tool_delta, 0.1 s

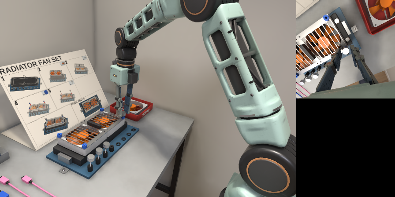R -62 401 747, 0 100 0, 66 0 75, 30. Base. Camera 505, 4 42 91, 100 -9 0

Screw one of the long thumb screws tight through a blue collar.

R500501500500500463500
